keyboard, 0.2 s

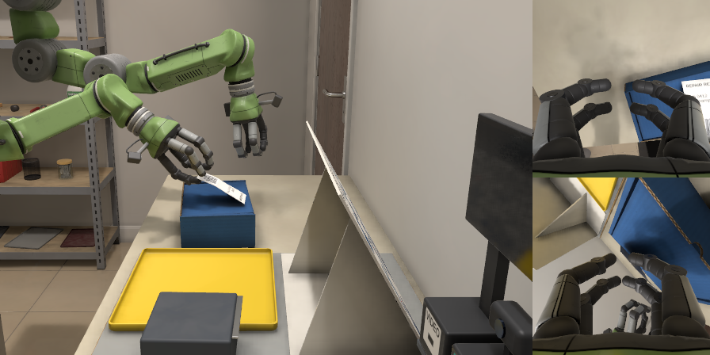R -128 309 1082, 80 59 -14, -39 68 62, 15, tips 19 -14 143, 18 17 143, -18 9 141, -18 -8 141. L -25 319 1254, 19 98 2, -19 6 -98, 26, tips 18 21 131, 18 -21 131, -18 -20 130, -18 21 131. Base. Camera 456, 0 29 96, 100 -1 0

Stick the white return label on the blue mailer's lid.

R> a6 f11 i1 l3 x15 thumb 0 6 -1 index 0 -5 -2 middle 0 -5 -1 ring 0 5 -1 L> a1 f2 s26 k1 q3 j1
